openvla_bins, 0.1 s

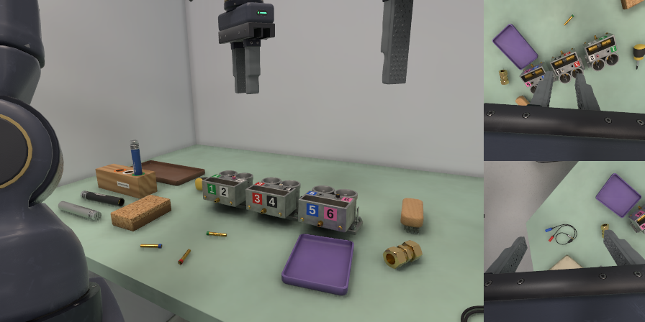R 162 -71 253, 4 96 27, -27 -25 93, 110. L 8 -127 554, 4 96 26, -46 -22 86, 31. Camera 294, -4 -96 -27

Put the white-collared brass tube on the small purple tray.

130 130 120 128 128 128 255 137 142 137 127 115 126 51
